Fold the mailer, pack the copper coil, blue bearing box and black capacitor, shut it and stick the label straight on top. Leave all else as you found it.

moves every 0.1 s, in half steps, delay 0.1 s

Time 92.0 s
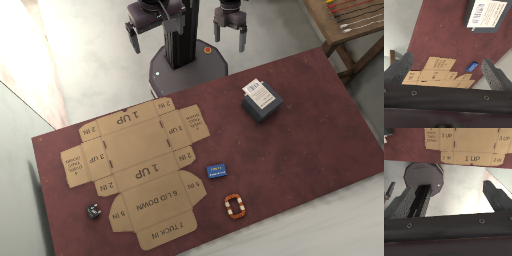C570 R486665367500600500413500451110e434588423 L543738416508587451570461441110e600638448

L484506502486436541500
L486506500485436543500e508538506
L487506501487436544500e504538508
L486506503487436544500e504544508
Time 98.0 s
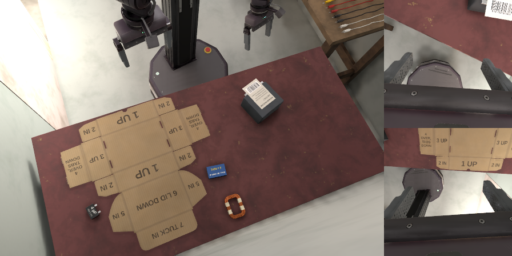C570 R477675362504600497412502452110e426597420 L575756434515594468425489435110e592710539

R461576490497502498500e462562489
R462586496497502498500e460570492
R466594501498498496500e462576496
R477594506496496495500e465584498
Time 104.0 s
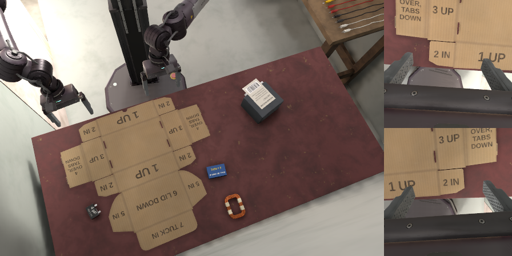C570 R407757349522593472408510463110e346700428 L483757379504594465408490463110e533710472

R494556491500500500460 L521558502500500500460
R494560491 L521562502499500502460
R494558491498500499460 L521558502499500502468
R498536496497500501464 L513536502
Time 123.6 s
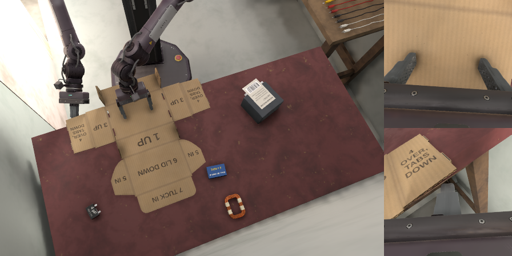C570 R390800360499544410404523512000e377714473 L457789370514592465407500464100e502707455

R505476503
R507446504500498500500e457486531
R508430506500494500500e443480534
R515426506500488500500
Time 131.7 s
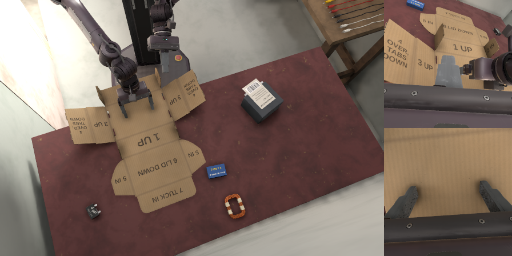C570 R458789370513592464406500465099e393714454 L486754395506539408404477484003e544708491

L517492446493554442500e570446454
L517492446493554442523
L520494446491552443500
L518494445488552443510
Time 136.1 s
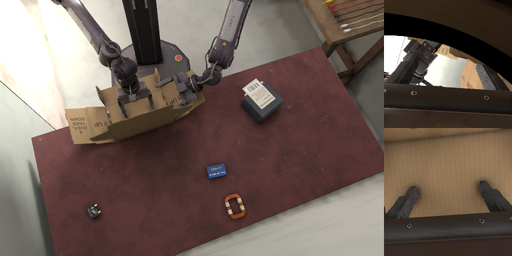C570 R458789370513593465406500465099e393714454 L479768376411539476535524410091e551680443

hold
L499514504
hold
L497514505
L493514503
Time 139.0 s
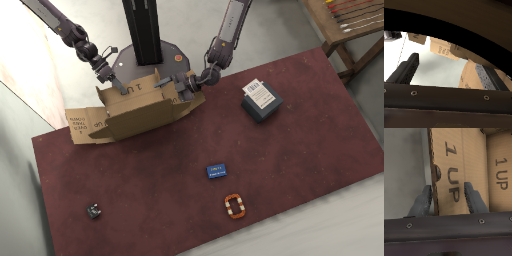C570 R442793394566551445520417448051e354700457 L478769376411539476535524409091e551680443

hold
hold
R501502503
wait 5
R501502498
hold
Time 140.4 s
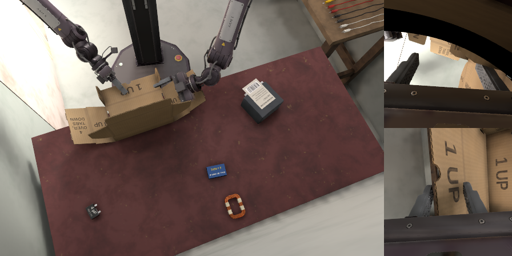C570 R442793394566551445520417448048e354700456 L478769376411539476535524409091e551680443

R494484508508500503460
R499474502514498505460
R503466495523498509469
R508464488531500511500
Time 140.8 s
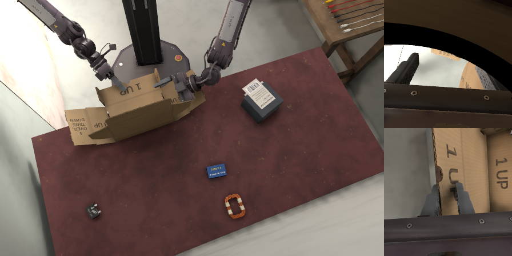C570 R441789396565556449522421443019e349696456 L478769376411539476535524409091e551680443

R508474484536500515500
R511480481539500514500
R507492486542500516500
R507496486542500516500
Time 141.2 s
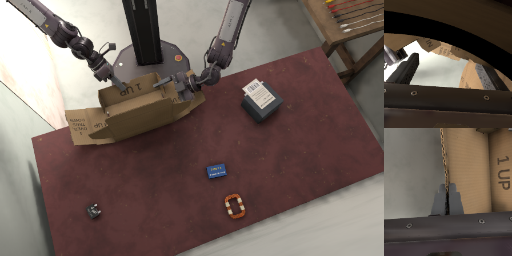C570 R442781392560571463528439426003e346690449 L478769376411539476535524409091e551680443

R507498486540500515500
R507500486540500515500
R506502487540500515500
R506504487539500514500
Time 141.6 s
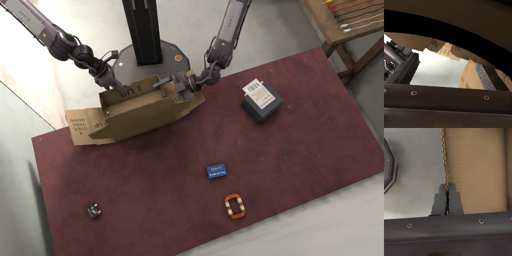C570 R443779389551585487534467412003e353689438 L478769376411539476535524409091e551680443

R506506487538500516500
R506506487536502515500 L501514506503500499500
R503506495522502510500 L501520506492500494500
L501526506480500491500
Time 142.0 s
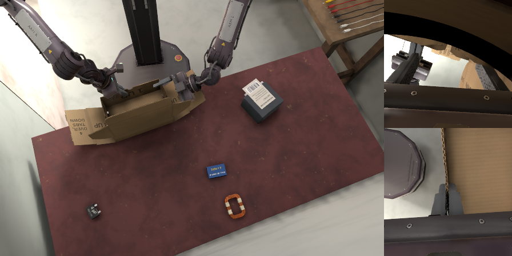C570 R445778385541590512536496407003e367689425 L478769376411539476535523409091e551680443

R499508504 L503530507475500488500
R499508504502500501510 L503530509476500489497
L504526505487500494500
R501508503503500502523 L503522502499500497495
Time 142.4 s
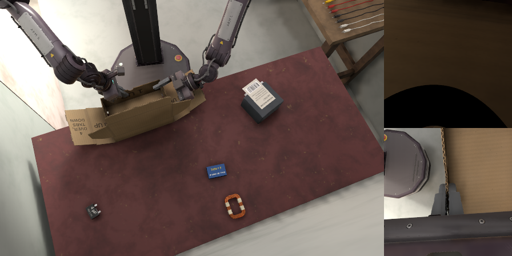C570 R445778385540590514536499407003e369689424 L478771376414540468536501407091e551681444

L504520501
L507520500
L506518502504498498500
L508518503
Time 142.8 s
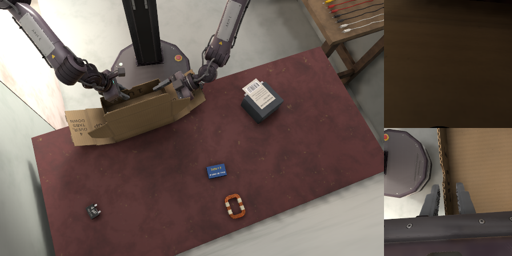C570 R445779385540591516536500407026e370689424 L477772376414539467535499406086e550681444

hold
hold
hold
hold
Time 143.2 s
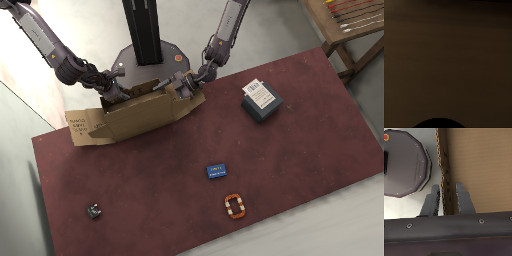C570 R445779385539591516536500407026e370689424 L477772376414539467536499407086e550681444

hold
hold
hold
R483460493498502499500 L508518503504498498500
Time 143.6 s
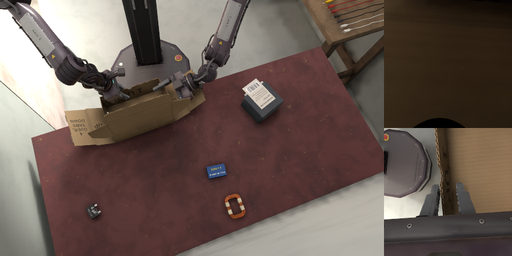C570 R445779385539591516536500407026e370689424 L477772376414540467536499407086e550681444

R464424482497506498495e447464500 L509518501504494498500
R448432462489522495500
R442458446482540490489 L506518502506494499500
R438476441479548488500 L506518502506492499500
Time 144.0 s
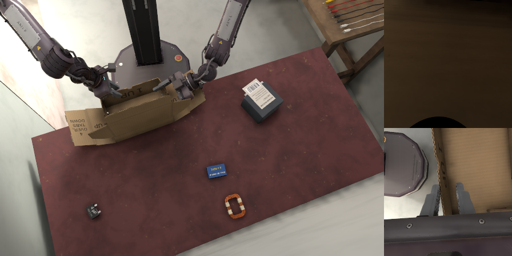C570 R438767381542590508529495404021e359683426 L478772375415540465538498407086e551681444

R437480436476550489495 L506520502506494499500
R436478434479554488500
R432476432486560485500
R427476429497568483500 L508518503506498499500
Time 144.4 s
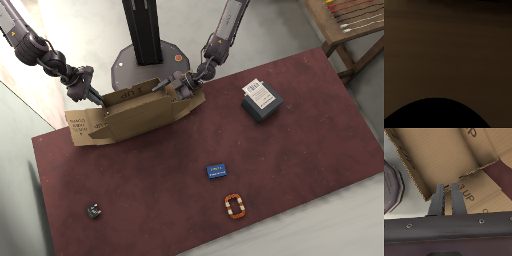C570 R424761367547585476489479403010e345681438 L477772375417540462541498409086e551682445

R423474428508574481491
R424474431513576480500
R426480435513576480500
R443498445508576481500
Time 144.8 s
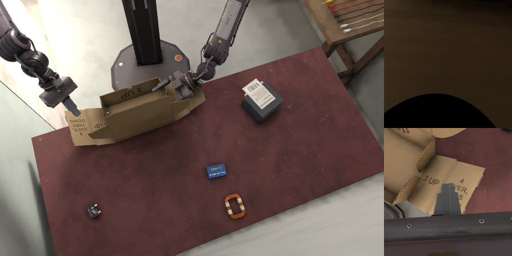C570 R406755351539580455437487423000e341679443 L477772375417540461541498409086e551681445

R460520456501574484500
R472544466497570491500e525536502
R480560472495562494500
R494566481495540497500
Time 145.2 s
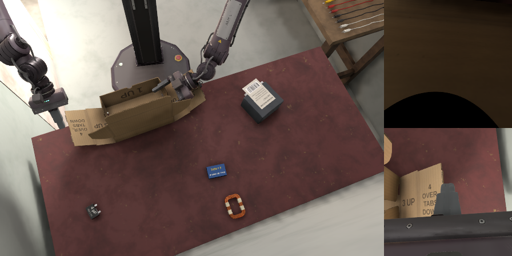C570 R396759340519578440405499469000e344684444 L477772375417540461542498409086e551681445

R501564491498518499500
R503540495
hold
hold
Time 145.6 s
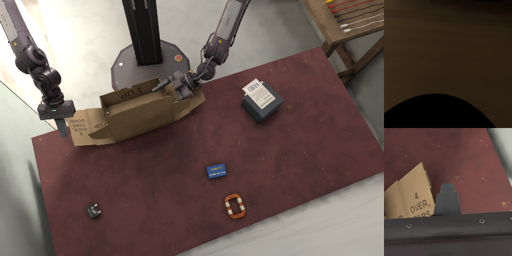C570 R394771337508577436401500488000e351691444 L477772375417540461542498409086e551681445

R503502502
hold
hold
hold
R504500501
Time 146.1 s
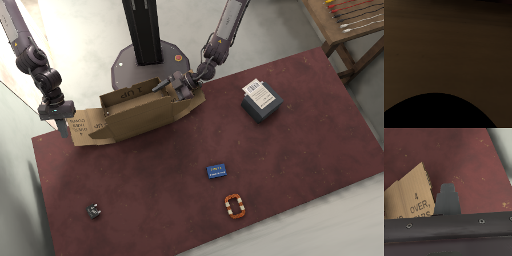C570 R394771337508577436401500487000e351691444 L477772375417540461542498409086e551681445

hold
hold
hold
R523494509
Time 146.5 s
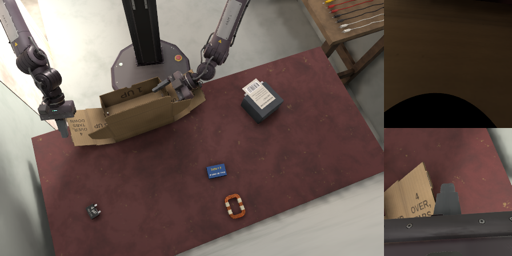C570 R395771337508577436401500487000e351691444 L477772375417540461542498409086e551681445

R545484516
R551472520500496500500
R559466523500492500510
R561466524502488501507
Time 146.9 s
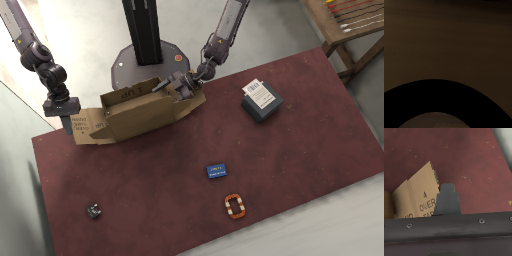C570 R401766339509576436401500487000e350692444 L478772374417540461542499409086e551681444

R564468527503484499518e498492492
R564474527503482499500
R564476524500480500531
R565480525500480500500
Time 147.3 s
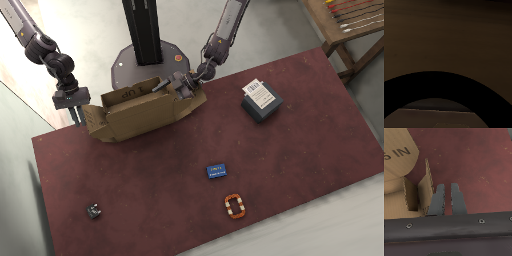C570 R413758344515577438403500477010e350690443 L478772375417540461542499409086e551681445

R564486527501484498540
R554498524506502487540
R540510523510522478540
R531524521514532476500
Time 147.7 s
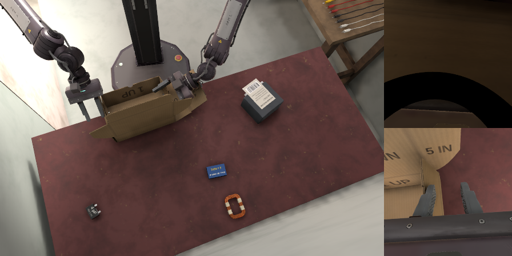C570 R426755349523577441405505469047e352692443 L478772375417540461542499409086e551681445

R527538521517532478500
R524552521519526486500
R524556521517518492500
R517540514512510496500
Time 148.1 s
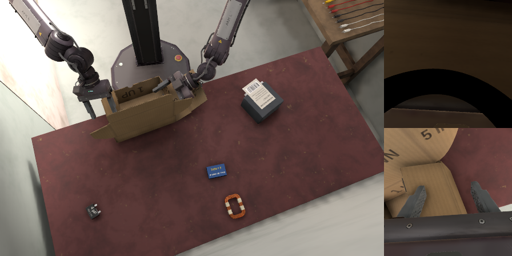C570 R432762354522581445403522493072e359699446 L478772375417540461542499409086e551681444

hold
hold
hold
R507528504507504500490e514504490 L504518508503498499489
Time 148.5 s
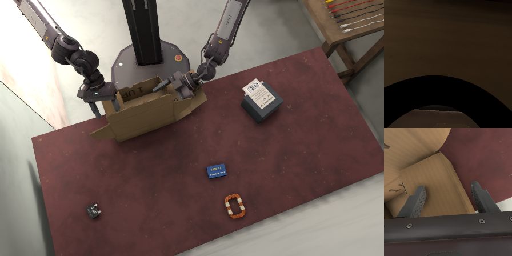C570 R434766355521583448403524499072e362701446 L478772375417540461542499409086e551681445

R508550506513506499483 L503518509503496499500
R507556500511496505500
R505560496509484516480
R496576495507476522500
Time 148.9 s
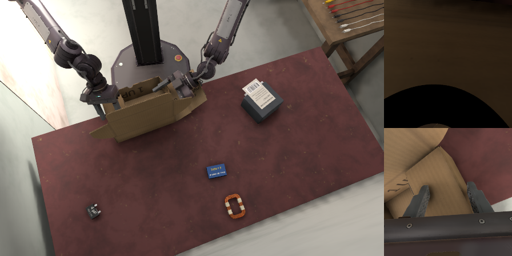C570 R436770355522585452403526501058e365702444 L478772375418540460543499410086e552682445

R496590492508474524482
R500510490503502499500 L501510488
R500508490502508497500
R503518488498500506507
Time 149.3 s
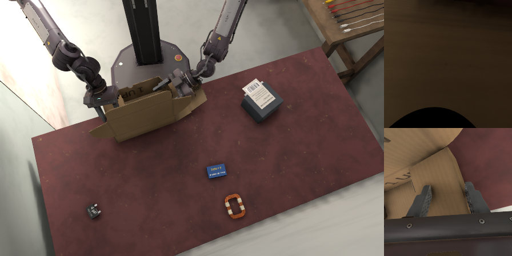C570 R437770355526585455403524491048e366701442 L478773376418540460543499410075e551682445

R499518502
hold
L502506508
hold
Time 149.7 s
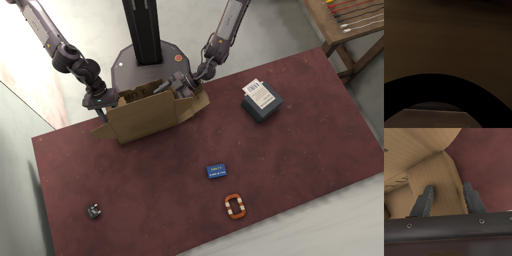C570 R437770352525585453403523491054e366701441 L478773375418541460544499410075e552682445

hold
L501500506507502512500
L501496506510506521500
L503496507512508525500
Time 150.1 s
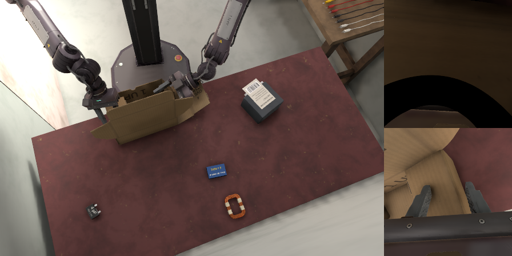C570 R437770352524585453403523491055e366701441 L478773375416538461543502410075e551683446

L503496507513508523500
L503502507510504514500
hold
hold
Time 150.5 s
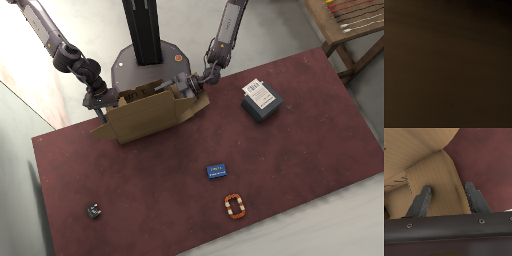C570 R437770352524585453403523491055e366701441 L479770376410528467538513408075e548688448

L503510507498506499503
L503512509492510497500
L502512511492512497500
R498510506503500502504 L502512511492512497500
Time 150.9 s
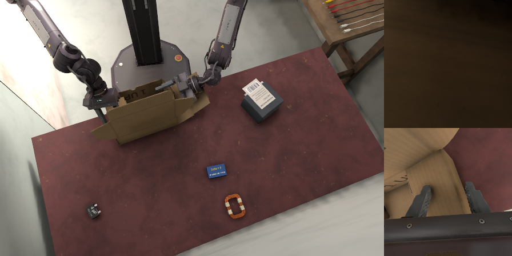C570 R437770352524585453403523491055e366701441 L479771376409527469534509407075e547688447

R496504507501504503500
R493496507496508502507 L499510504500502500494
R489488505496512502500
R488486504496512502500 L501510506501500498487
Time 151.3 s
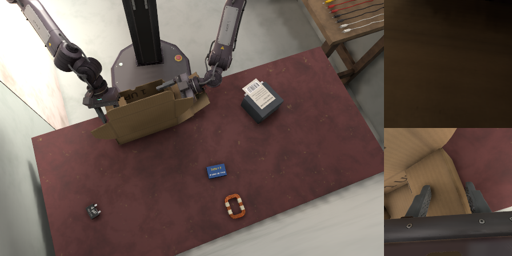C570 R437770353522585452403523495055e366702443 L479771377408527472530505405078e546689447

R492492502 L502510501501498498500
L501512498498494499488
R500500500 L499510494497492498500
L499510497497492498495
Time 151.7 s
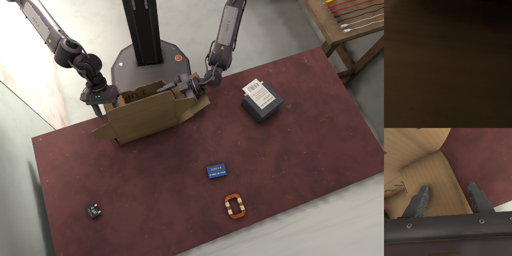C570 R435768353519584449402522500062e364702444 L480772376409527470532503405060e546689447

L501512496495492497500
L501512496495492497496
L501512496495492497500
L501512496493492496496
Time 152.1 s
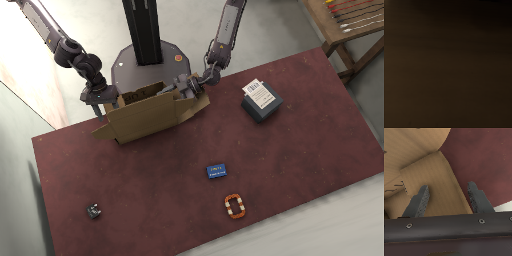C570 R435767353519584449402522500062e364702444 L480772374411528464538499407051e547689447

L502514497493490496500
L502512497492492497500
L504514498491492496500
L504514498492492494500
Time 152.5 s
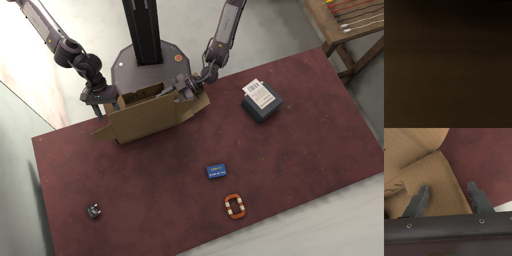C570 R435767353519584449402522500062e365702444 L479772372414528457543493410046e547689448

hold
hold
L502514504500498500500
hold
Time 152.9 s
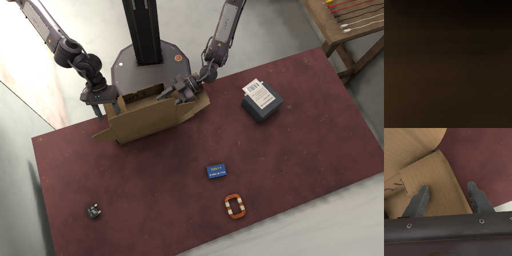C570 R435767353519584449402522500062e365702444 L480772371416528453546489412046e547689448

R497504501
hold
hold
R499502502
